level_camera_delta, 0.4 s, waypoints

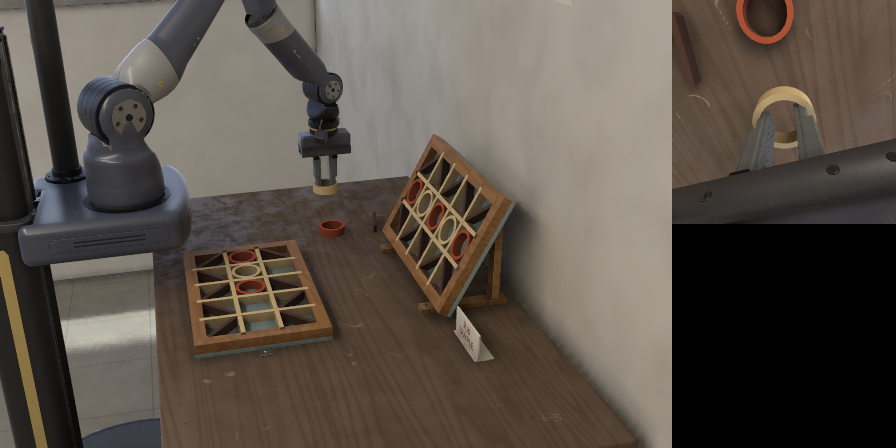R -39 672 1747, 0 100 0, -97 0 -23, 22. Base. Camera 755, -1 41 91, 100 2 0

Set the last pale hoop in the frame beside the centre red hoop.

R468504386500501499504 B500500500
